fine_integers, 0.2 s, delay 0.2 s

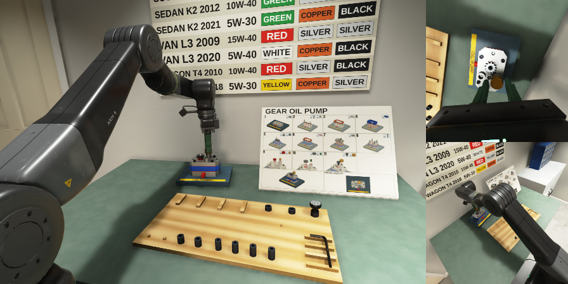R 784 -55 120, 0 0 -100, 94 35 0, 35. Base. Camera -94 -308 410, 93 25 -28, 24 -97 -5
78361,-5540,12020,-17904,-25797,-44,3535,0,0,0

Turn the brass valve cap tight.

78371,-5586,12037,-14256,-27965,-35,3534,-2,0,1
